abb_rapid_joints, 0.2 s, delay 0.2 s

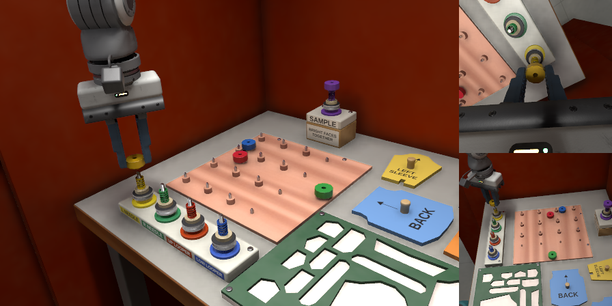R joints -6 30 119 1 31 -25, 514 53 94, 0 1 -100, -52 85 0, 26. Torso joints 526. Base. Camera 7 -243 368, 86 25 -45, 23 -97 -9
MoveAbsJ [-6.5,30.4,118.9,0.6,30.7,-25.2], vmax, fine, tool0;
g_MoveTo 26.1;
Set_torso [525.8];
Set_base [0.0,0.0,0.0];

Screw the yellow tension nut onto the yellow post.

MoveAbsJ [-6.3,31.1,119.0,0.6,29.9,-25.4], vmax, fine, tool0;
g_MoveTo 16.2;
